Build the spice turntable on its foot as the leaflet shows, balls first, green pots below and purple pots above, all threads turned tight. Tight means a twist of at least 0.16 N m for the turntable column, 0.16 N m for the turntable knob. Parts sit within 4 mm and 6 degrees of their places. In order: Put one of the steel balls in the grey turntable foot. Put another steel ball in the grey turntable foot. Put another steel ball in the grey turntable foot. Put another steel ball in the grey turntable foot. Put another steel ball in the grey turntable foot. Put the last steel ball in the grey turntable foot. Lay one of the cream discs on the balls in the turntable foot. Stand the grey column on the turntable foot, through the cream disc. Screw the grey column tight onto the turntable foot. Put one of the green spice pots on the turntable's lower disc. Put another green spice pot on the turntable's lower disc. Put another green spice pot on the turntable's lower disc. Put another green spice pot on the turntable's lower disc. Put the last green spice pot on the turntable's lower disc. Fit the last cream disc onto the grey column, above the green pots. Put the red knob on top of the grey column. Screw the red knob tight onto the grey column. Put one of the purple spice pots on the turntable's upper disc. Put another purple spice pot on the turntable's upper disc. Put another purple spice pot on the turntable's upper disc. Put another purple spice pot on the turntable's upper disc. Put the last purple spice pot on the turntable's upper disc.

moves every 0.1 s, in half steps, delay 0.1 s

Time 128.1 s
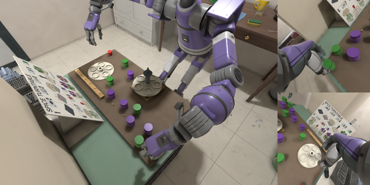C553 R437614434500600500456500410050t515514624i524579625m507579626r490541566e465579527 L512642288500600500595500530051t515486624i524420625m506420625r490460566e586607345

hold
hold
R501500499
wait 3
L500512500
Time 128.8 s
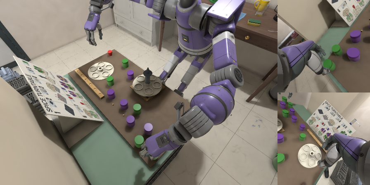C553 R437614434500600500456500410050t515514624i524579625m507579626r490541566e465579527 L512642288500600500595500530051t515486624i524420625m506420625r490460566e586607345

L499526499
L500530497
L501528499t500497500i500503500m500502500
L500520500t500495500i500505500m500505500
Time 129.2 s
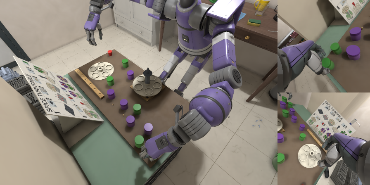C553 R437614434500600500456500410050t515514624i524579625m507579626r490541566e465579527 L512647288500600500595500530051t515486624i524420625m506420625r490460566e585609346

L500514500
L500508500500502500500t500495500i500505500m500505500
Lt500496500i500505500m500505500
Lt500496500i500505500m500505500
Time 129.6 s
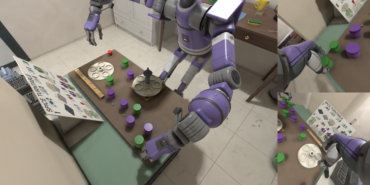C553 R437614434500600500456500410050t515514624i524579625m507579626r490541566e465579527 L512650288500600500595500530040t515481624i524426625m506426625r490460566e585610346

Lt500496500i500505500m500505500
Lt500501500i500505500m500502500
Lt500496499i499501499
L500496500t501491498i499502499m500502499r500499498
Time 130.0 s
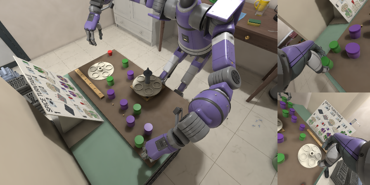C553 R437614434500600500456500410050t515514624i524579625m507579626r490541566e465579527 L512650288500600500596500530036t515481625i524431626m506429625r490460566e585610346

L500480503t501486497i499503499m500504498r500500497
L500458506500502500500t501488498i499505499m500505498
L499436518500506500500i499506499m500506498r500500497
L500426535500508500500r500500497
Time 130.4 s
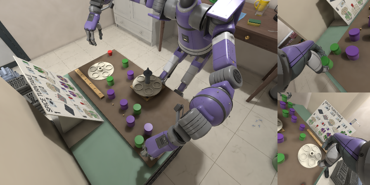C553 R437614434500600500456500410050t515514624i524579625m507579626r490541566e465579527 L512644289500600500596500529034t515478624i524429625m506429625r490460563e586609346

L499434562500510500500e538490492
L499454586500512500500r500500497
L499478600501512499500
L498494605503512500500
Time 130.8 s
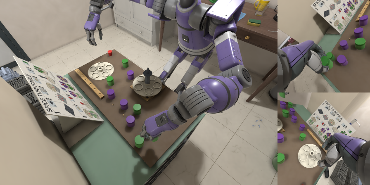C553 R437614434500600500456500410050t515514624i524579625m507579626r490541566e465579527 L512631304500600499598500521034t515478624i523430625m506429625r490460560e593607344

L497500606503514500500i500506499r500499497
L497500609503514500500
L498502608503514500500
L497502609503514500500r500499499
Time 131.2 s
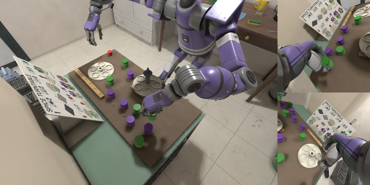C553 R437614434500600500456500410050t515514624i524579625m507579626r490541566e465579527 L511631326500600499599500512034t515478624i524430625m506429625r490459557e600611345

L497502609503514500500
L497502609500514500500
L498502602500512500500
L497506601503510500500
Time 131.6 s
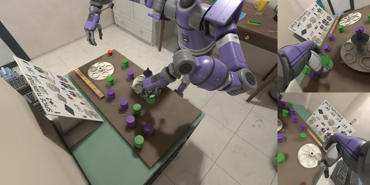C553 R437614434500600500456500410050t515514624i524579625m507579626r490541566e465579527 L511631348500600499600500502034t515478624i524430625m506429625r490458556e602614346

L498512588503510500500e489508503
L498518572503508500500
L499524551
L500528527500502500500
